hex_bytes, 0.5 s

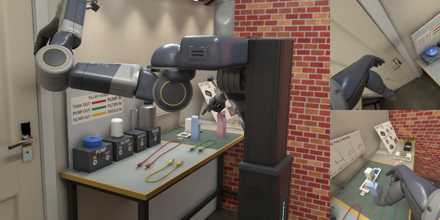R 226 363 1934, -58 77 28, 45 0 90, 54, tips 15 1 125, 15 96 126, 6 43 75, -10 40 66, -21 39 60. L -347 57 1209, 0 100 0, 84 0 -55, 96, tips 15 12 123, 21 -106 124, 4 -106 125, -13 -107 122, -28 -104 102. Base. Camera 534, 0 18 98, 100 -1 0

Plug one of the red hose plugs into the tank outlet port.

82B36B96BA777374D8BDE8138DA72980E6FC71F8008008008008008008008008007FB801801800800800000800800800800800800800800800800800800800800800800800800
